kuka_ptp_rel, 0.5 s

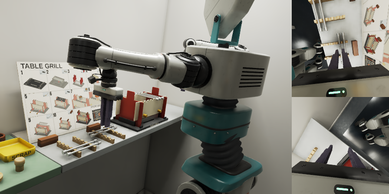R joints 114 51 -101 106 106 -94 9, 437 -239 184, 0 -1 -100, -71 70 -1, 66. L joints 105 71 -111 122 90 -81 -25, 373 314 55, 0 0 -100, 96 26 0, 14. Torso joints 392. Base. Camera -436 818 397, 73 -65 -21, -64 -76 12

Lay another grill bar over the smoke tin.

L: PTP_REL {A1 -3.54, A2 -0.63, A3 -1.32, A4 -0.47, A5 -3.33, A6 3.55, A7 1.18}
